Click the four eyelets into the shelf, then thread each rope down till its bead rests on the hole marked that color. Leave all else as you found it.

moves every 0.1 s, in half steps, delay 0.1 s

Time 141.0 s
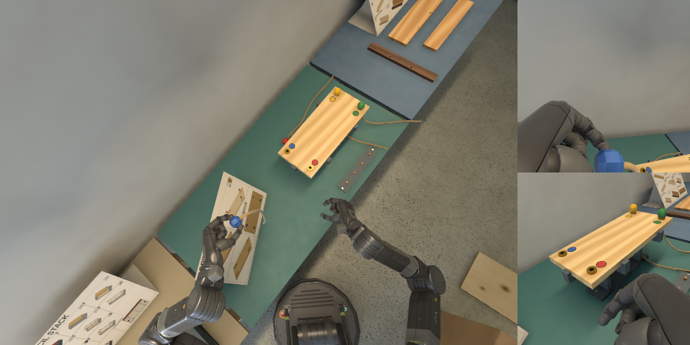C570 R529766300435574517526500597015t515526624i515567626m507544574r490540566l479539559e612776237 L459697278557556560571502430014t515474624i516435625m507455563r490457556l478458551e399722200

R490538502 L558590531485512514500e518516535
R490538502 L565574556
R488540503 L566558568497502503500
R488538503 L559542563
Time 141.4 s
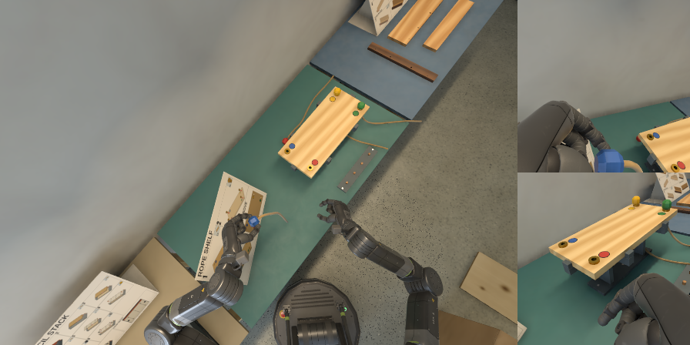C570 R526774300435574517526500597015t515526624i515567626m507544574r490540566l479539559e611780235 L470716283556567549565500424014t516474624i516435625m507455563r490457556l478458551e402726206

R490538502500498500500 L545532550
R492530500 L529520531
R494520499 L518510517
L508502507
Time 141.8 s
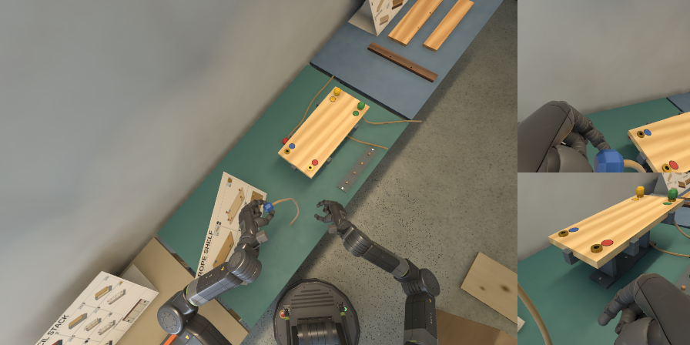C570 R524782302435574516525500597015t515526624i515567626m507544574r490540566l479539559e610784233 L480723295556567548565500424014t516474624i516435625m507455563r490457556l478458551e409728215

R500500498
hold
L502498498
hold
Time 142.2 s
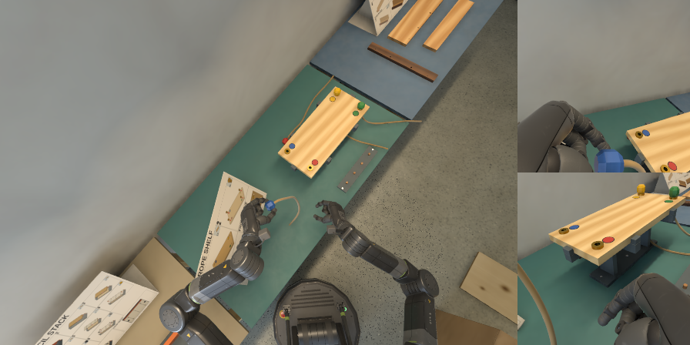C570 R524784302435574517525500597015t515526624i515567626m507544574r490540566l479539559e609784232 L480724296556567548565500424014t516474624i516435625m507455563r490457556l478458551e410728216

hold
hold
R500498498 L499498496
hold
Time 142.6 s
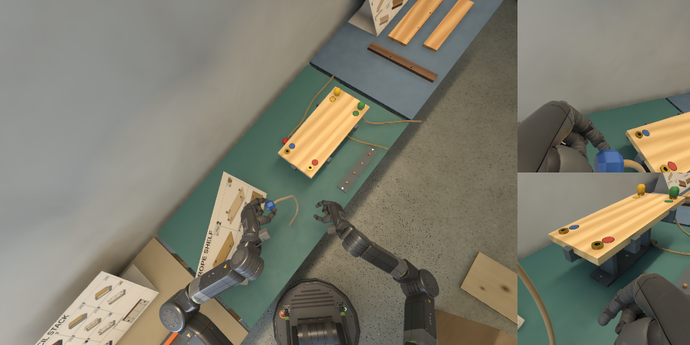C570 R524784302435574517525500597015t515526624i515567626m507544574r490540566l479539559e609784232 L480724296556567548565500424014t516474624i516435625m507455563r490457556l478458551e410728216

hold
R500496498
hold
hold
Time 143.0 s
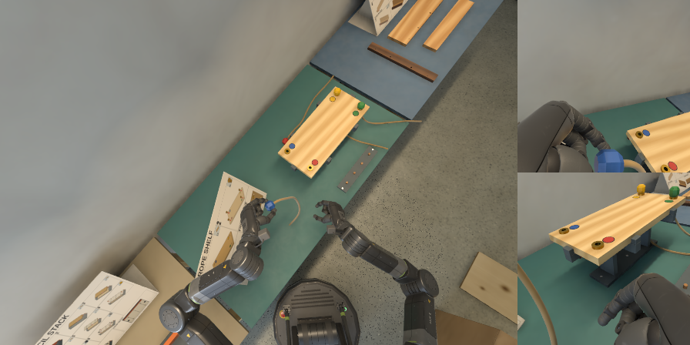C570 R523783302435574517525500597015t515526624i515567626m507544574r490540566l479539559e609784233 L480724296556567548565500424014t516474624i516435625m507455563r490457556l478458551e410728216

hold
hold
hold
hold
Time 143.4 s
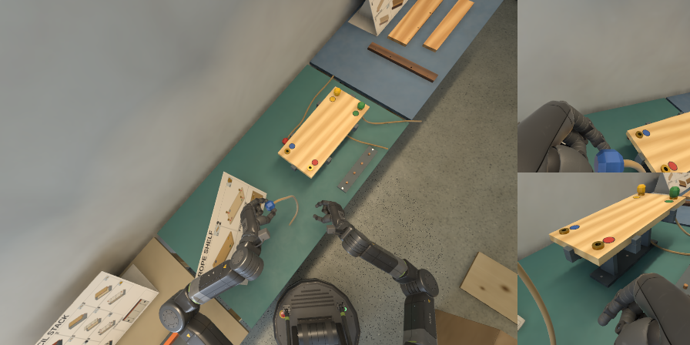C570 R523783302435574517525500597015t515526624i515567626m507544574r490540566l479539559e609784233 L480724296556567548565500424014t516474624i516435625m507455563r490457556l478458551e410728216

hold
hold
hold
R493494504495500495500
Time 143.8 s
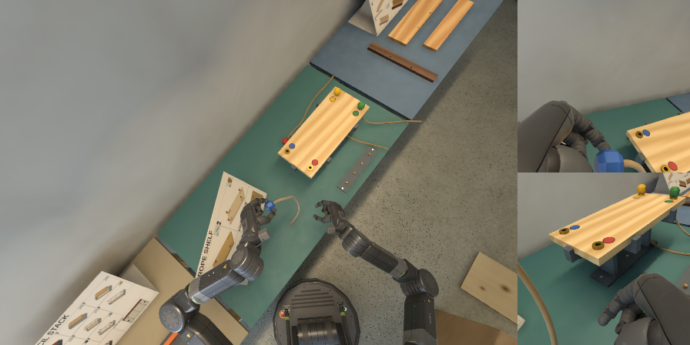C570 R523783302435574517525500597015t515526624i515567626m507544574r490540566l479539559e609784233 L480724296556567548565500424014t516474624i516435625m507455563r490457556l478458551e410728216

R484488510490500490500
R471482518484500485500
R465482520482500481500
R456484522479498480500
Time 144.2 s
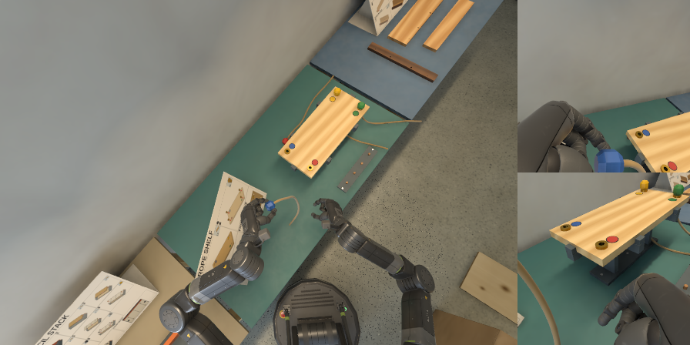C570 R521782304440579512525505597015t515526624i515567626m507544574r490540566l479539559e604780237 L480724296556567548565500424014t516474624i516435625m507455563r490457556l478458551e410728216

R449488519479498480500e428444544
R449500511485500487500e437458530
R456508505494502493500
R469512500
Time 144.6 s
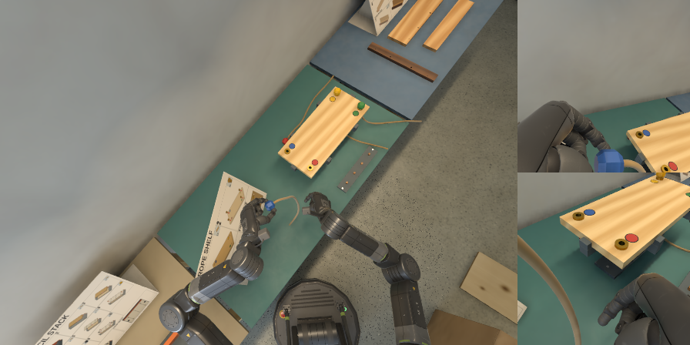C570 R511781307450587500525515596015t515526624i515567626m507544574r490540566l479539559e590771246 L480724296556567548565500424014t516474624i516435625m507455563r490457556l478458551e410728216

R481506498500500498500
R493502497
hold
hold
